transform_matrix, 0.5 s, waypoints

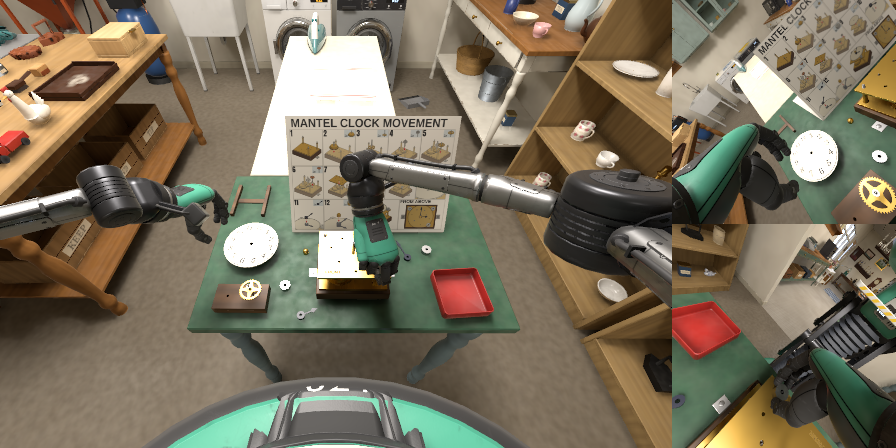R 370 -91 969, 0 0 -100, -95 -30 0, 17, tips 16 30 124, 25 60 126, 6 64 126, -10 43 56, -22 41 51. L 426 251 1032, 1 1 -100, -97 25 0, 36, tips 15 -21 124, 23 -72 125, 6 -72 125, -10 -40 66, -22 -40 60. Base. Head 0 52. Camera 77 -2 1488, 62 0 -78, 0 -100 0
right matrix: 0.302 -0.953 0.002 0.370 -0.953 -0.302 -0.001 -0.091 0.002 -0.001 -1.000 0.969; gripper: 0.017; thumb: 0.016 0.030 0.124; index: 0.025 0.060 0.126; middle: 0.006 0.064 0.126; ring: -0.010 0.043 0.056; little: -0.022 0.041 0.051
left matrix: -0.250 -0.968 0.006 0.426 -0.968 0.250 0.009 0.251 -0.010 -0.003 -1.000 1.032; gripper: 0.036; thumb: 0.015 -0.021 0.124; index: 0.023 -0.072 0.125; middle: 0.006 -0.072 0.125; ring: -0.010 -0.040 0.066; little: -0.022 -0.040 0.060
base: 0.000 0.000 0.000
head: 0.002 0.899

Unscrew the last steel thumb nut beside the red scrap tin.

right matrix: -0.527 -0.850 0.010 0.369 -0.850 0.527 0.005 -0.087 -0.010 -0.006 -1.000 0.970; gripper: 0.029; thumb: 0.016 0.022 0.125; index: 0.025 0.070 0.125; middle: 0.006 0.070 0.126; ring: -0.010 0.042 0.058; little: -0.022 0.040 0.052
left matrix: -0.245 -0.970 0.005 0.426 -0.970 0.245 0.004 0.253 -0.005 -0.004 -1.000 1.032; little: -0.021 -0.040 0.059
head: 0.000 0.898
